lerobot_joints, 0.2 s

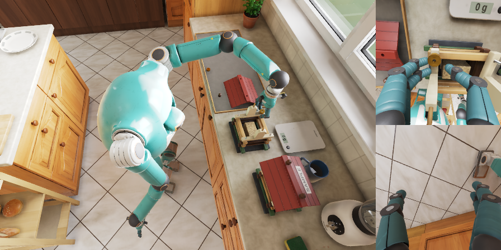R joints 34 1 143 67 164 53 -35, 2 -435 414, 1 0 -100, 0 100 0, 126, tips 0 -75 146, 12 74 147, -12 74 147. L joints 109 47 -82 73 -76 91 -22, 560 129 1030, -1 0 -100, 32 -95 -1, 28, tips 0 22 145, 12 -26 148, -12 -22 146. Torso joints 466. Base. Camera 307 -484 1866, -9 49 -86, 98 18 0
{"right_j1.pos": 33.7, "right_j2.pos": 0.8, "right_j3.pos": 143.1, "right_j4.pos": 66.7, "right_j5.pos": 164.1, "right_j6.pos": 53.1, "right_j7.pos": -34.9, "right_grip.pos": 100, "right_thumb_x.pos": 0.0, "right_thumb_y.pos": -74.9, "right_thumb_z.pos": 145.6, "right_index_x.pos": 11.5, "right_index_y.pos": 73.7, "right_index_z.pos": 146.7, "right_middle_x.pos": -11.5, "right_middle_y.pos": 73.7, "right_middle_z.pos": 146.7, "left_j1.pos": 109.1, "left_j2.pos": 46.8, "left_j3.pos": -81.5, "left_j4.pos": 72.8, "left_j5.pos": -76.2, "left_j6.pos": 91.0, "left_j7.pos": -22.2, "left_grip.pos": 23, "left_thumb_x.pos": 0.0, "left_thumb_y.pos": 21.6, "left_thumb_z.pos": 144.9, "left_index_x.pos": 11.5, "left_index_y.pos": -26.5, "left_index_z.pos": 147.8, "left_middle_x.pos": -11.5, "left_middle_y.pos": -21.5, "left_middle_z.pos": 146.3, "t1.pos": 465.8, "forward.pos": 0.0, "left.pos": 0.0, "turn_left.pos": 0.0}

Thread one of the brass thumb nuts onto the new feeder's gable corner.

{"right_j1.pos": 33.7, "right_j2.pos": 0.8, "right_j3.pos": 143.1, "right_j4.pos": 66.6, "right_j5.pos": 164.0, "right_j6.pos": 53.1, "right_j7.pos": -34.8, "right_grip.pos": 100, "right_thumb_x.pos": 0.0, "right_thumb_y.pos": -74.9, "right_thumb_z.pos": 145.6, "right_index_x.pos": 11.5, "right_index_y.pos": 73.6, "right_index_z.pos": 146.8, "right_middle_x.pos": -11.5, "right_middle_y.pos": 73.6, "right_middle_z.pos": 146.8, "left_j1.pos": 109.0, "left_j2.pos": 44.7, "left_j3.pos": -81.6, "left_j4.pos": 67.2, "left_j5.pos": -76.5, "left_j6.pos": 91.4, "left_j7.pos": -25.7, "left_grip.pos": 12, "left_thumb_x.pos": 0.0, "left_thumb_y.pos": 22.6, "left_thumb_z.pos": 144.9, "left_index_x.pos": 11.5, "left_index_y.pos": -20.3, "left_index_z.pos": 146.7, "left_middle_x.pos": -11.5, "left_middle_y.pos": -21.6, "left_middle_z.pos": 146.3, "t1.pos": 465.8, "forward.pos": 0.2, "left.pos": 0.0, "turn_left.pos": 0.0}
